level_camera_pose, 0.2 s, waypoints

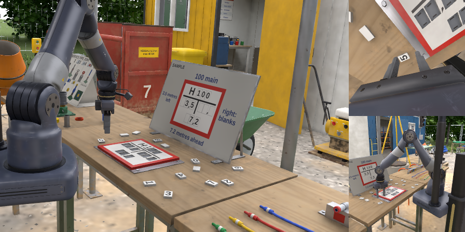R -242 424 1434, 1 100 0, 24 0 -97, 45. Base. Camera 486, 1 24 97, 100 -6 0
R439606608501600500524500403045 B500500500

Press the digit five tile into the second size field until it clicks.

R434607611501600500539500408045 B500501500
